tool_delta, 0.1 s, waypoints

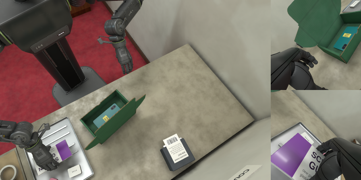R -354 876 43, 0 100 -1, 54 0 -84, 81, tips 13 -9 104, 18 85 106, 4 84 105, -11 84 102, -24 81 90. L -46 777 466, 0 100 0, -42 0 91, 60, tips 13 -3 105, 18 -76 106, 3 -76 105, -11 -76 102, -23 -75 91. Base. Camera 950, 2 92 40, 100 -3 0

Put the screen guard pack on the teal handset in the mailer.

R531495455501500499485t499513503i500493501m500497500r500497500l500500500 L500500500500500500500i500500500m500500500r500500500 B500500500
